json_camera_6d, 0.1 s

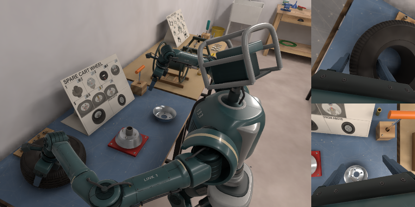R -14 -120 1344, -36 64 68, 22 -64 73, 110. L -431 271 928, -46 70 55, 16 -54 82, 78. Base. Camera 844, 10 -82 -56
{"right": {"position": [-0.014, -0.120, 1.344], "rotation": [-0.907, -0.413, -0.086, 0.224, -0.644, 0.732], "gripper": 0.110}, "left": {"position": [-0.431, 0.271, 0.928], "rotation": [-0.873, -0.470, -0.135, 0.164, -0.541, 0.825], "gripper": 0.078}, "base": [0.000, 0.000, 0.000]}

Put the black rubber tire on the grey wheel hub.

{"right": {"position": [-0.014, -0.120, 1.344], "rotation": [-0.907, -0.413, -0.086, 0.224, -0.644, 0.732], "gripper": 0.110}, "left": {"position": [-0.431, 0.271, 0.927], "rotation": [-0.873, -0.469, -0.134, 0.164, -0.541, 0.825], "gripper": 0.038}, "base": [0.000, 0.000, 0.000]}
